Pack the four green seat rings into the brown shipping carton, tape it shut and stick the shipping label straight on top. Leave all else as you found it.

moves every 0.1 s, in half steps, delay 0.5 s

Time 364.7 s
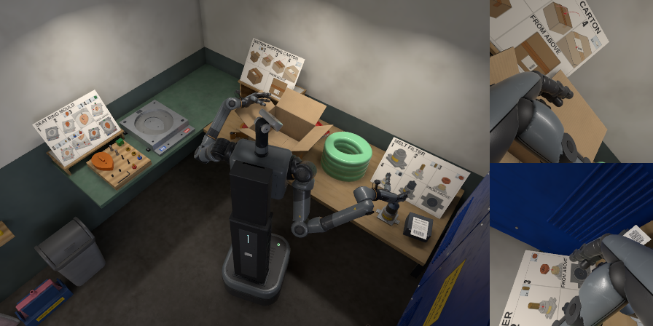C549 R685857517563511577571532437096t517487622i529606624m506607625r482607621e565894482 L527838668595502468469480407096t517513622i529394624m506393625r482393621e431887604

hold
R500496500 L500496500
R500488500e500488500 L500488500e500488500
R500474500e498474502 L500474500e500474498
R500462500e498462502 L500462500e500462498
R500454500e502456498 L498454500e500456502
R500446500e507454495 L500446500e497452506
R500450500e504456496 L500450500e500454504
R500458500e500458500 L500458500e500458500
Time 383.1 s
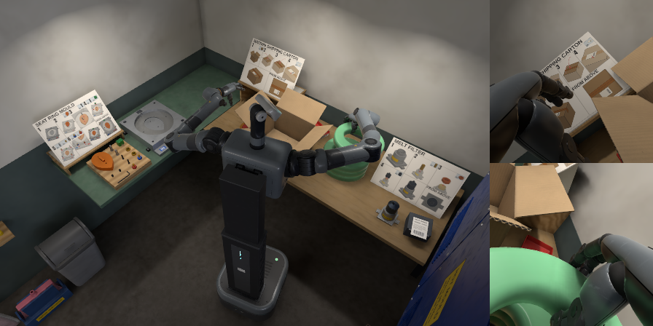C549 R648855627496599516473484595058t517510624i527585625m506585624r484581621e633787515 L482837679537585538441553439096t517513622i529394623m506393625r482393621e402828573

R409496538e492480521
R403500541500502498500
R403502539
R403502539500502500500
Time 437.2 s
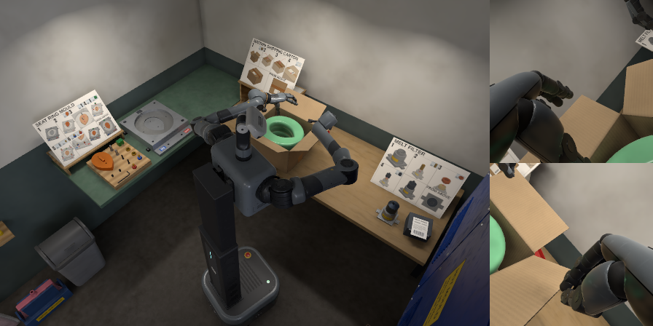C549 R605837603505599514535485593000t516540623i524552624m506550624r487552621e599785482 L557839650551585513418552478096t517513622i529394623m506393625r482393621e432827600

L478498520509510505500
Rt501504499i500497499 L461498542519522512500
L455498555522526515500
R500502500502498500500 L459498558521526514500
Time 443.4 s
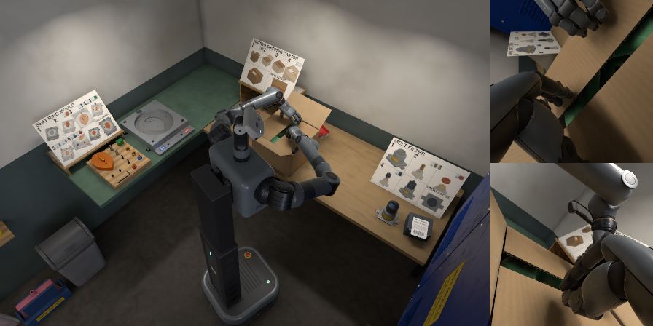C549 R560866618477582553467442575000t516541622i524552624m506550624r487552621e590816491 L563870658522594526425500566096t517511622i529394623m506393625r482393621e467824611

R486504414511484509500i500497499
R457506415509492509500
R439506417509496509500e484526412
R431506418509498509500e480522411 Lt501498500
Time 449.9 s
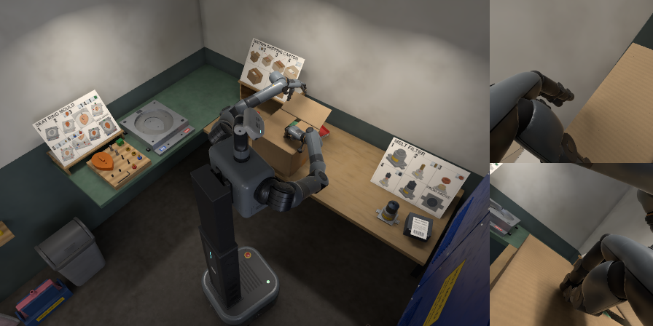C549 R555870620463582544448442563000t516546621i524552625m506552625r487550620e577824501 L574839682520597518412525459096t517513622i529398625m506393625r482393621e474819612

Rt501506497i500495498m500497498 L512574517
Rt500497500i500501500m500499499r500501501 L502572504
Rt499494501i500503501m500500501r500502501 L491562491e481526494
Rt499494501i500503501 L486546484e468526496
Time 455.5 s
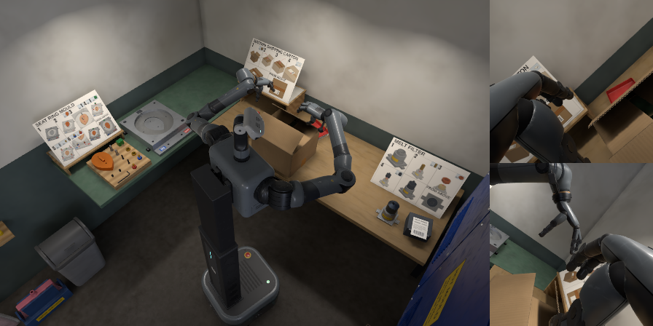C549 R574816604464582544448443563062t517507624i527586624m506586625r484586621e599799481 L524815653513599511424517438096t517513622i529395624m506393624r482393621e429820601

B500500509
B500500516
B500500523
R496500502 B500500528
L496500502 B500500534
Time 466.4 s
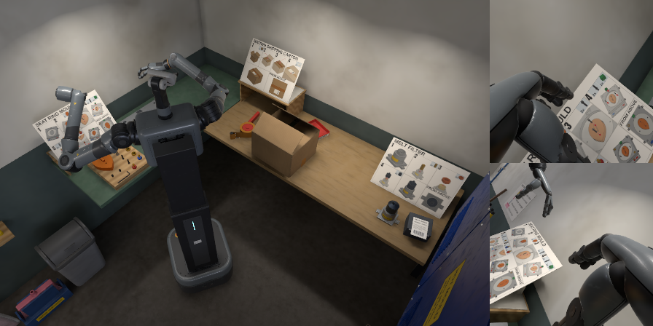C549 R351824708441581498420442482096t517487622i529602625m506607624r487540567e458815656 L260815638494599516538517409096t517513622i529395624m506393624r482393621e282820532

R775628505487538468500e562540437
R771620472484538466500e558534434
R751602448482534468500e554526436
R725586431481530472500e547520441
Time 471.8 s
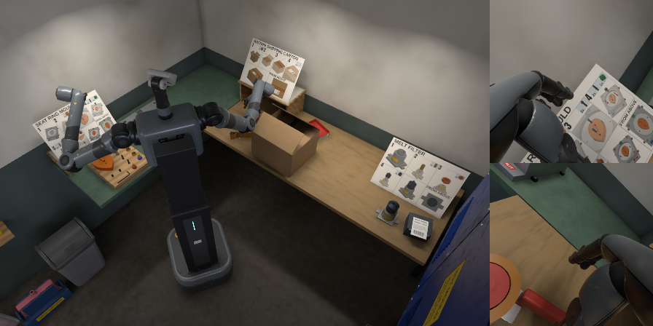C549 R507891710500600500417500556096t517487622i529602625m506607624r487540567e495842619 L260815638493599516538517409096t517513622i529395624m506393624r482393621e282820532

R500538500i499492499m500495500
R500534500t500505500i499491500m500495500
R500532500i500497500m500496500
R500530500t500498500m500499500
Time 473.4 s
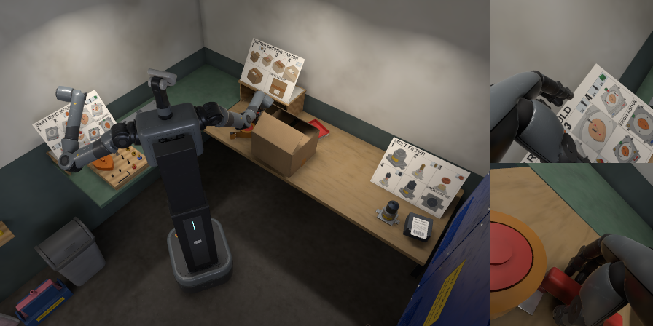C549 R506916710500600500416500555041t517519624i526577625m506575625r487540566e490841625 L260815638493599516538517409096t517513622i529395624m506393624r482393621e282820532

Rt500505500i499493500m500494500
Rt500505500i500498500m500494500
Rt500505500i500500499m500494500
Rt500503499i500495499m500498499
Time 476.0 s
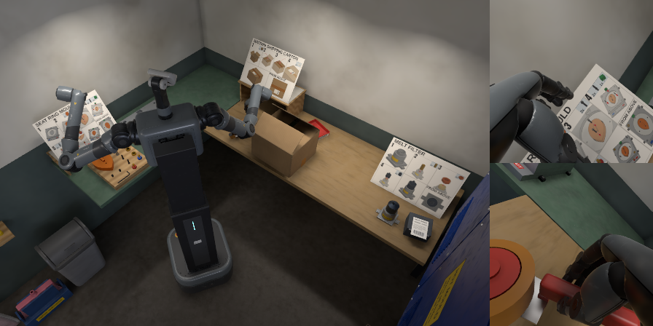C549 R503896705501600501416500555016t517529624i525562625m506561624r487542556e495846611 L260815638493599516538517409096t517513622i529395624m506393624r482393621e282820532

R488420513515510526500
R491450507508506517500
R498480504
R500496500500500502500
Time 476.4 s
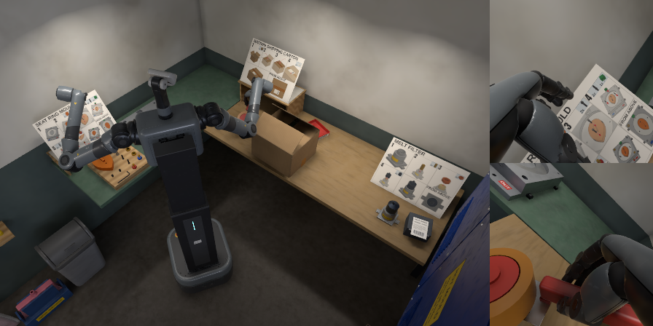C549 R502876706494600506418492557016t517529624i525561625m506561624r486542556e497845611 L260815638493599516538517409096t517513622i529395624m506393624r482393621e282820532

hold
R500498498
hold
R506486501500500502500e495500507
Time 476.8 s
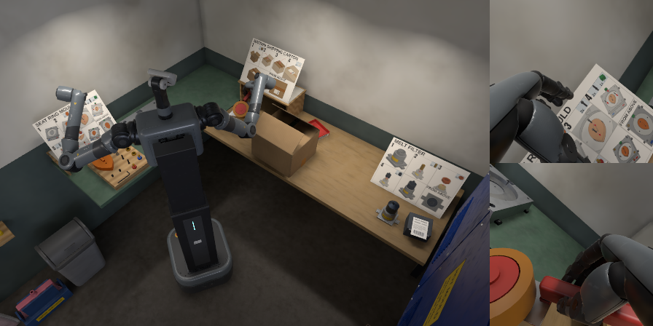C549 R499861709480596518425473560016t517529624i525561625m506561624r486543556e496846611 L260815638493599516538517409096t517513622i529395624m506393624r482393621e282820532

R522460502508502503500
R542424505519504506500
R562390501531504508500m500489496e515480514
R575364492539502508500e514476518
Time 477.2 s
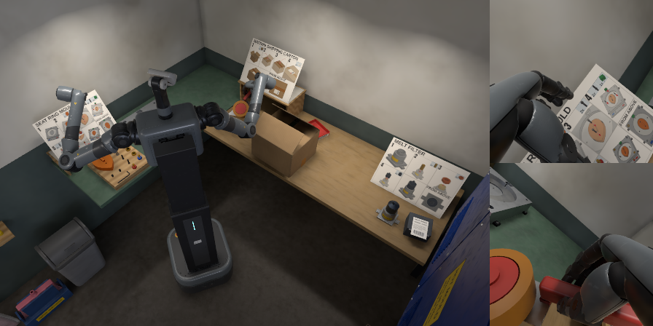C549 R499861710479596518425472560016t516529624i525561625m506561624r486543556e496846611 L260815638493599516538517409096t517513622i529395624m506393624r482393621e282820532

R585344479549502510500e516472520
R588334466557502510500e516470520
R588334448559502511500e518466520
R584340433557502510500e518464520
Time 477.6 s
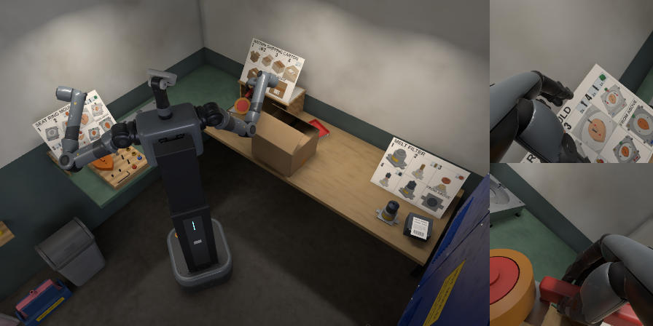C549 R504853711478594526427466559016t516528624i525561625m506561624r486543556e497845612 L260815638493599516538517409096t517513622i529395624m506393624r482393621e282820532

R575356424553502508500e518464518
R563376421547502507500e517468514
R548404429536502506500t507530488m500486494e513474506
R532434447524502505500e510480503
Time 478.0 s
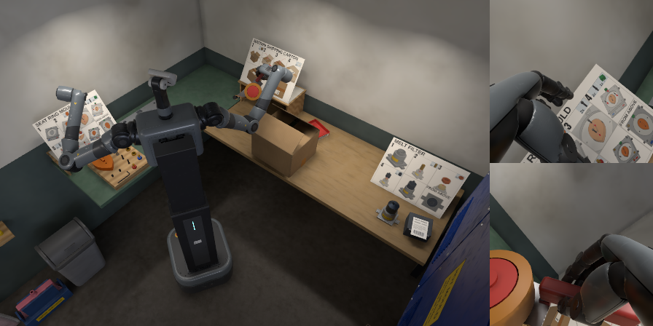C549 R521820708473576559430443543016t515529624i525561625m506561624r486543556e500839617 L260815638493599516538517409096t517513622i529395624m506393624r482393621e282820532

R515466472512502503500
R503488490
hold
hold
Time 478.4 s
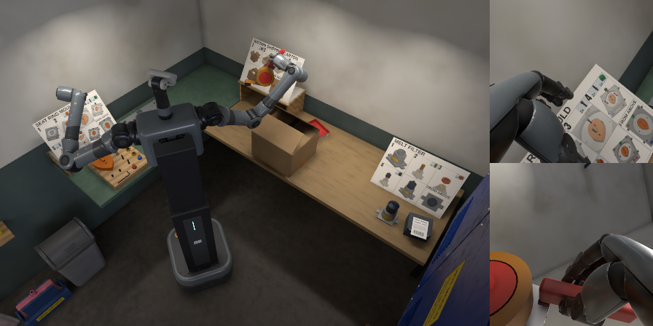C549 R538788693471545585435426517016t514529623i525560625m506563625r486543556e504831620 L260815638493599516538517409096t517513622i529395624m506393624r482393621e282820532

Rt509530488
R500498498502500500500
hold
B500500497
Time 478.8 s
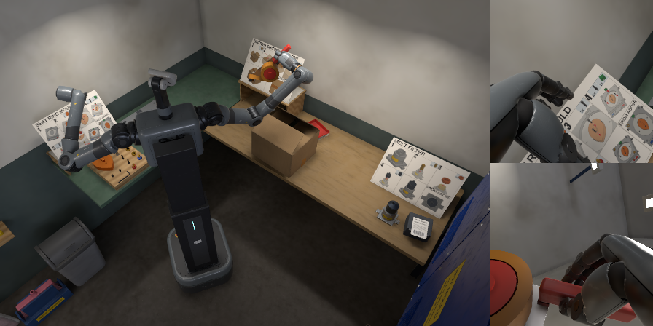C549 R542778686472534590436424509016t514529623i525560625m506563625r486543556e506829621 L260815638493599516538517409096t517513622i529395624m506393624r482393621e282820532

B500500492
B500500484
B500500475
R502496496 L502500500 B500500468
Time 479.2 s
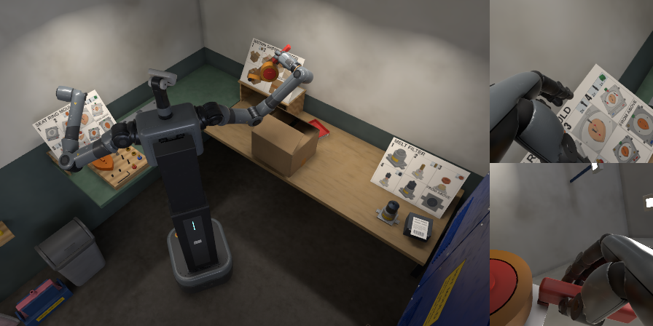C549 R542778686472535589436424509016t514529623i525560625m506563625r486543556e506829621 L260815638493599516538517409096t517513622i529395624m506393624r482393621e282820532

B500500461
R500498496 B500500455
B500500449
R500498496 B500500444
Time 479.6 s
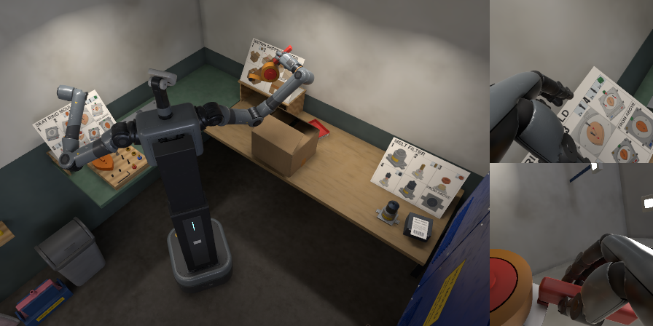C549 R545778684474534590436424510016t515529623i525560625m506562625r486543556e507829619 L262815641494599516536517408096t517513622i529395624m506393624r482393621e282820534

L500500500 B500500439
B500500433
Rt509530488m500486493 B500500428
B500500424
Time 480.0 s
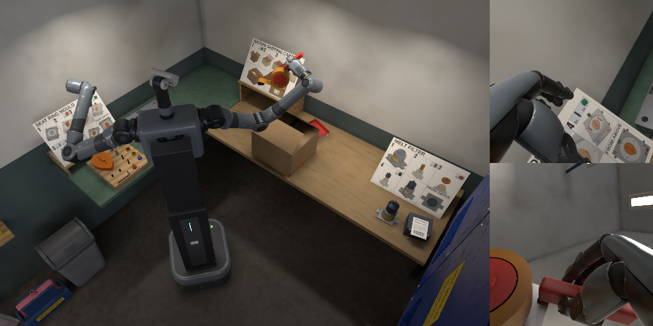C549 R559778667484534593437424517016t515529623i525560625m506562625r486543556e514829607 L273815657496599517526517405096t517513622i529395624m506393624r482393621e281820549

B500500421
R498496496 B500500418
B500500416
B500500415
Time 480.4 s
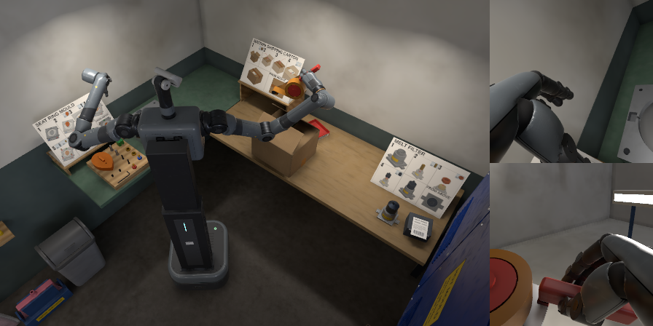C549 R578778637501534594442424528016t515529623i525560625m506562625r486543556e523829586 L295815679499599517508517402096t517513622i529395624m506393624r482393621e283820571

B500500415
B500500415
B500500416
L498500500 B500500417
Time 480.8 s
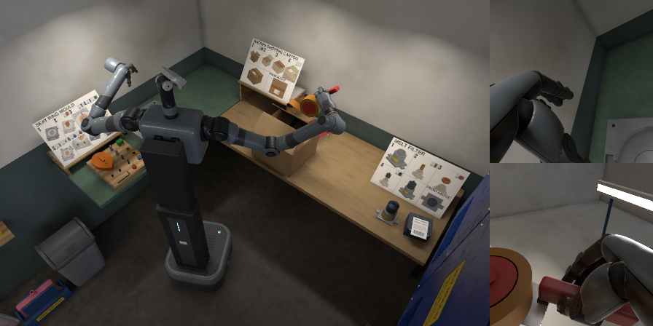C549 R593778595523534591450424541016t517529624i525561625m506562625r486543556e528828558 L328815702503599517485517403096t517513622i529395624m506393624r482393621e291820599

B500500419
B500500423
B500500427
B500500431
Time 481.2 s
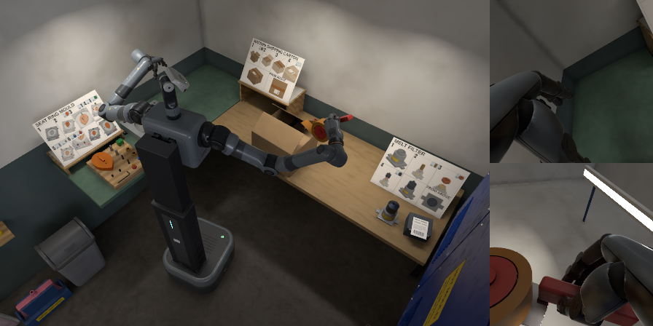C549 R599778546545534583462424552016t517529624i525561625m506562625r486543556e526828527 L369815716507599516461517410096t517513622i529395624m506393624r482393621e307820627

B500500435
B500500440
R498498504 B500500446
R498498504502500500500 L496500502 B500500453
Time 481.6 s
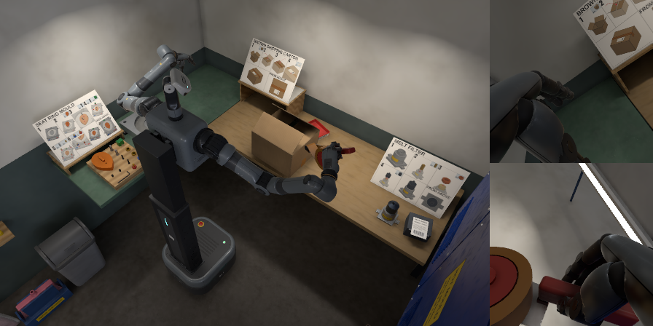C549 R592778499564534569475424560016t517529624i525561625m506562625r486543556e517828499 L410815720510599514440517422096t517513622i529395624m506393624r482393621e329820649

L496500502 B500500459
B500500466
R500496504 B500500472
B500500480
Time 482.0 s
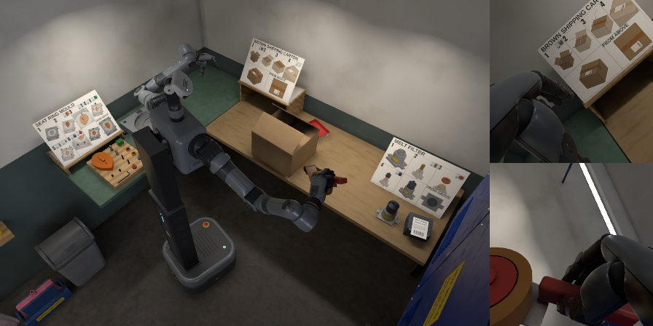C549 R578778464576534555488424564016t517529624i525561625m506562625r486543556e504828478 L444815716513599511426517435096t517513622i529395624m506393624r482393621e350820662

L496500502 B500500487
R500498504 L496500504
B501500506
R498496502 B504500519
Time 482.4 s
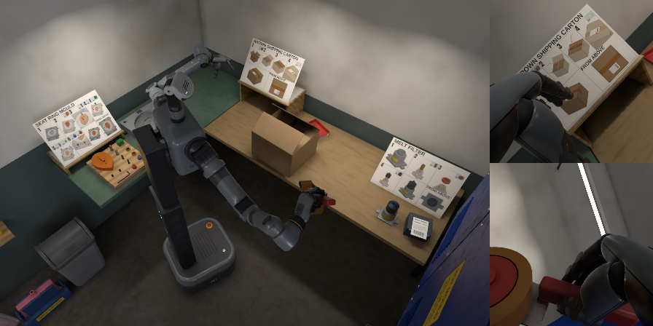C549 R565778442583534545496424565016t517529624i525561625m506562625r486543556e494829466 L464815710514599510418517445096t517513622i529395624m506393624r482393621e364820668

B507500534
R503498506 L499502506 B509500547
R505498511 B511501558
L495502506 B513501567
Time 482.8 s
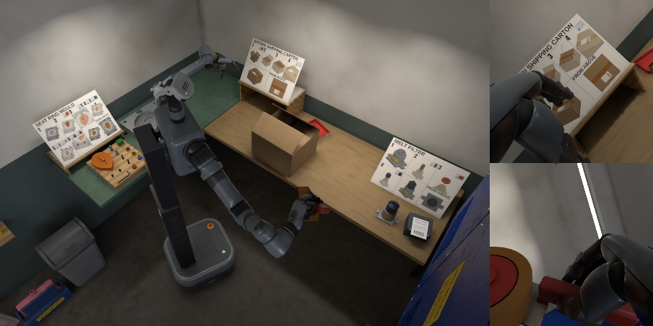C549 R561779436584534541499424565016t517529624i525561625m506562625r486543556e491829462 L471815707515599509416517449096t517513622i529395624m506393624r482393621e369820670

B514501572
B515501574
R496496502 B515501574
L498500500 B515501572
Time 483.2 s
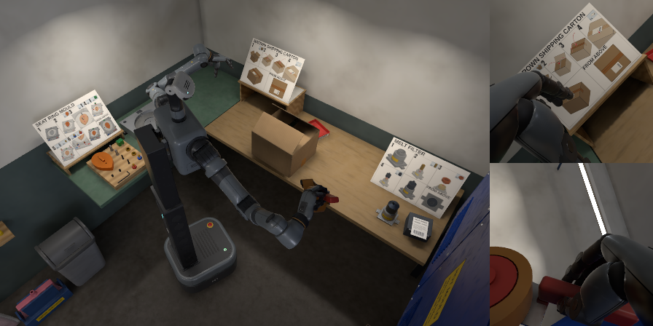C549 R572779450581534549493424564016t517529624i525561625m506562625r486543556e500829471 L459815713514598510420517442096t517513622i529395624m506393624r482393621e362820667

B514501567
B512501559
R496496496 B510501549
L498498496 B508500537
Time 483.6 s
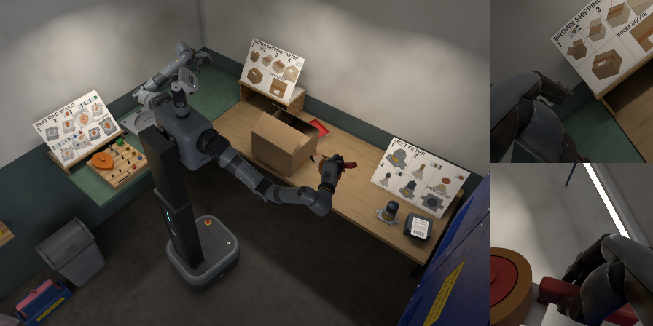C549 R595778492569534564480424562016t517529624i525561625m506562625r486543556e520829496 L429815725511599513434517426096t517513622i529395624m506393624r482393621e343820659

L500498496 B505500524
R497498494 B502500510
R497498492 L502498498
R499498492
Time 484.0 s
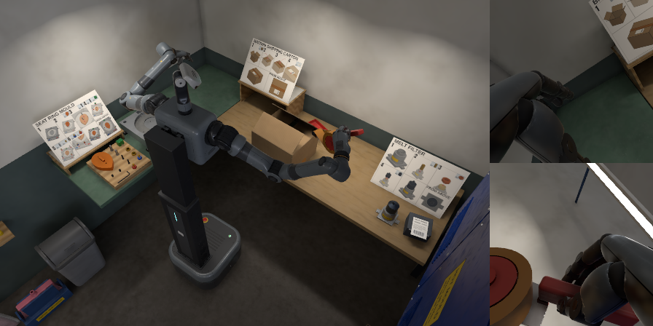C549 R608779535554534577468424556016t517529624i525561625m506562625r486543556e533829524 L398815729509599515451517415096t517513622i529395624m506393624r482393621e327820647

hold
hold
hold
hold
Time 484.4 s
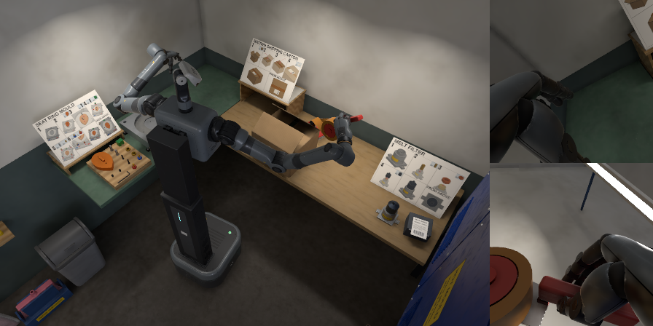C549 R610778553548534581464424554016t517529624i525561625m506562625r486543556e537829535 L385815729508599515458517411096t517513622i529395624m506393624r482393621e322820641

hold
hold
hold
L500500500
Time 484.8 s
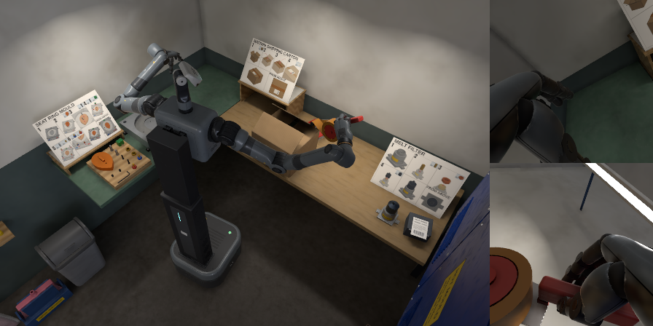C549 R611778551548534581464424553016t517529624i525561625m506562625r486543556e537829535 L386815729507598516458517411096t517513622i529395624m506393624r482393621e322820642

Rt507530488i499484493m500488494 L508502503498500496500
L519502506497500492500
L531504510495500487500e516512516
L545502511494498483500e526518523
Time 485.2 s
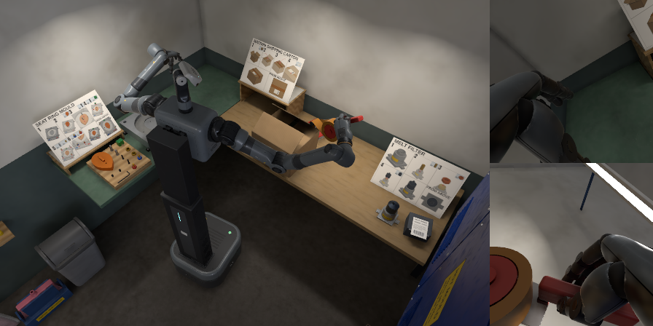C549 R610778551548534581464424554016t517529624i525561625m506562625r486543556e537829535 L386815729507599515458517411096t517513622i529395624m506393624r482393621e322820642

L559502511492500479500e531520528
L573500512491500475500e537520532
L587496512489502473500e544518539
L604490508489504473500e553516544
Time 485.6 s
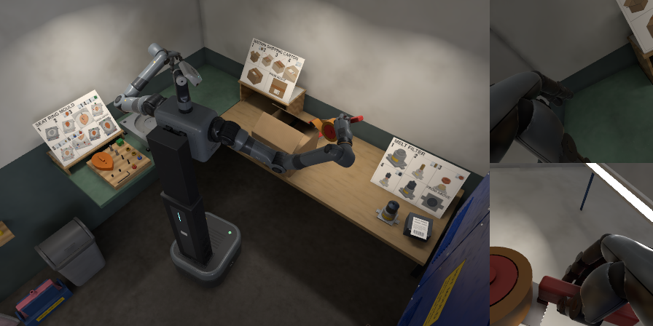C549 R610778551548534581464424553016t517529624i525561625m506562625r486543556e537829535 L389815729510598514458517411096t517513622i529395624m506393624r482393621e323820643

L620484504487504470500
L633478497485506470500
L646470486485510472500
L658460476485512472500e584492554
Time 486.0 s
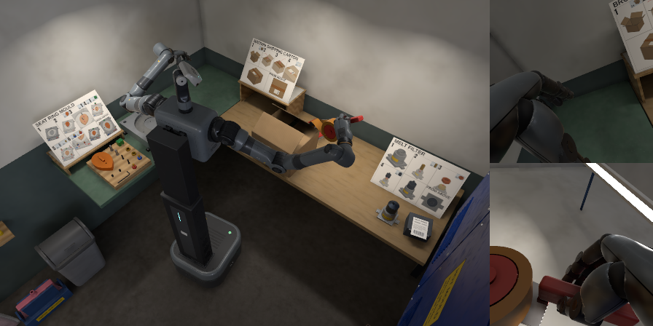C549 R610778551548534581464424553016t517529624i525561625m506562624r486543556e537829535 L399815731522597510460518410096t517513622i529395624m506393624r482393621e330824649

L665452462485512476500e589480552
L671448447484512478500e593470551
L671442431486514482500e598464545
L666440416487516487500e600454540
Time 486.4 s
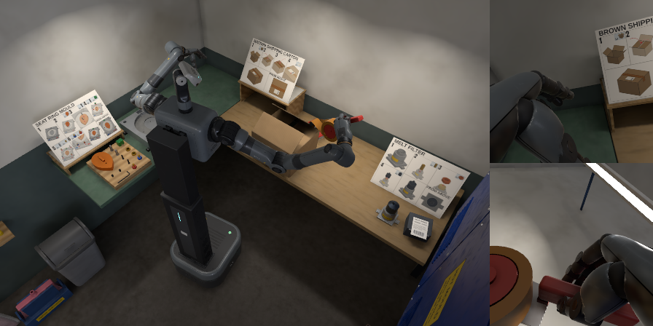C549 R610778551548534581464424554016t517529624i525561625m506562625r486543556e537829535 L428812732544590497461516409096t517513622i529395624m506393624r482393621e343826660

L660438405489516491500e597442533
L653442395491514493500e596436525
L640446387494512495500e595434515
L624452385498510500500e588430506
